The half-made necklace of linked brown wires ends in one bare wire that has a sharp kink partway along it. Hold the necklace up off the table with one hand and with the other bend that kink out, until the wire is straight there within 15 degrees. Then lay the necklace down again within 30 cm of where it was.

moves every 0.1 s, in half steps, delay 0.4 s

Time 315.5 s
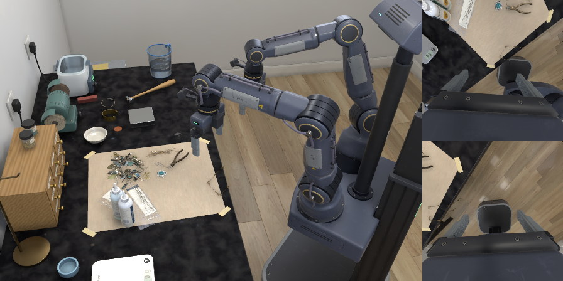C541 R539748589500600500557500582110e615671594 L499723506500600500558500582110e568668469

R502498501 L502498501
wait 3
L504500501500500500460
L506512502500504500460
L508526502500510500460
L512542503500514500460
L513556505499518502460
L517574506499524502460
L519586507500530500469
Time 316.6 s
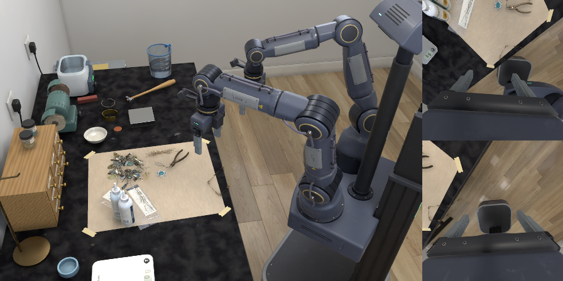C541 R539748589500600500557500582110e615671594 L499725506500600500559500581082e568668469

L520592509500532500500
L520592509502530501500
L520594509502530501500
L521590507500530500500
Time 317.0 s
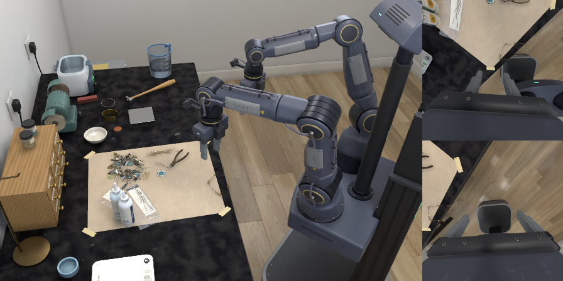C541 R539748589500600500557500582110e615671594 L502740507500600500571500570033e568668469

L521590507499530502500
L518590509499530502500
L516578508500526500500
L515564506500522500500
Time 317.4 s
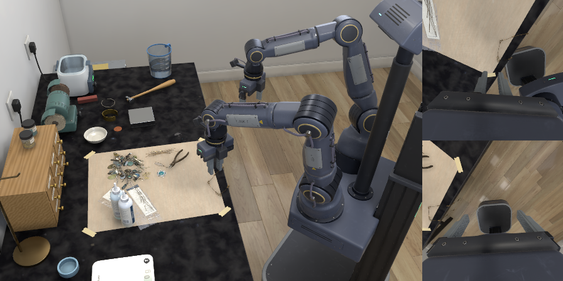C541 R539748589500600500557500582110e615671594 L506760509500600500586500552024e564669471

L512546503502516501500
L509534504502512501500
L505518503
hold
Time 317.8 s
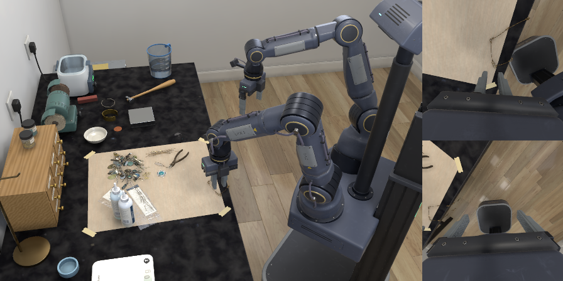C541 R539748589500600500557500582110e615671594 L509777511500600500594500535024e558670474

hold
hold
hold
hold
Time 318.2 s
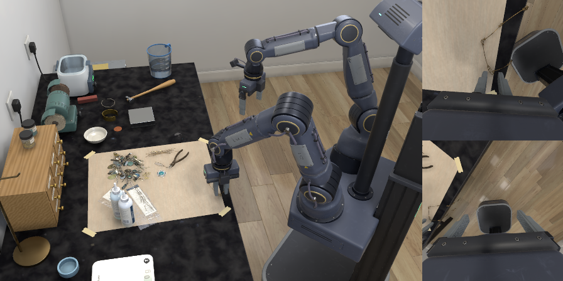C541 R539748589500600500557500582110e615671594 L510785512500600500597500526024e554671476

L504496499
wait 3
L500500500500496500515
L500502500500488500500
L500504500500480500500
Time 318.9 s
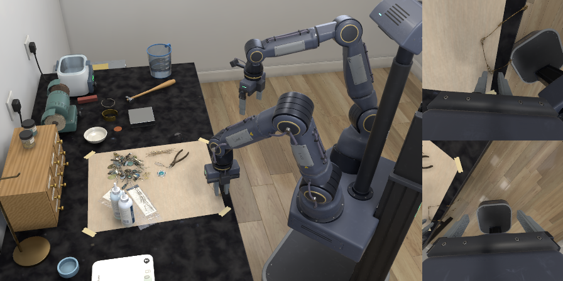C541 R539748589500600500557500582110e615671594 L511785512500600500597500526024e554671476

L500506500498478501500
L500506500498482501500
L502506501
L502504499
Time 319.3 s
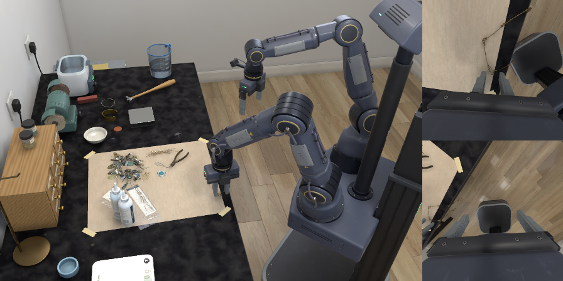C541 R539748589500600500557500582110e615671594 L510786512500600500594500534039e554671477

L502504499
L502506501
L502506501
L502506501
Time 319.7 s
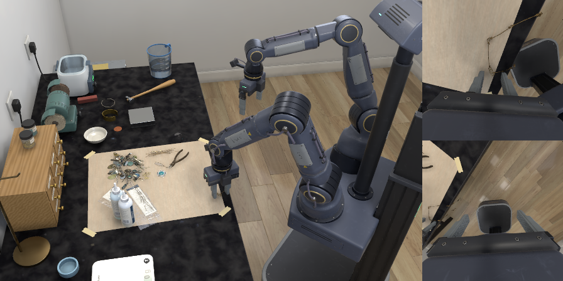C541 R539748589500600500557500582110e615671594 L510787512500600499591500542039e553672478

L502506499
L502498501
hold
hold
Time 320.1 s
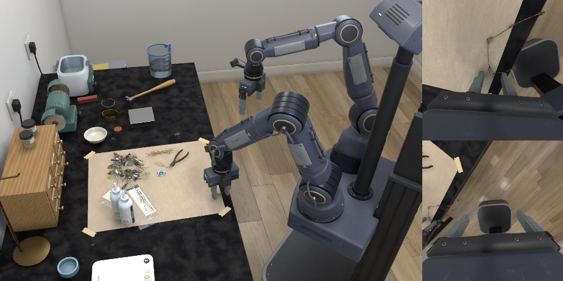C541 R539748589500600500557500582110e615671594 L510788512500600499591501542038e552672478

hold
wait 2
L503498497
L503498495
L503498495
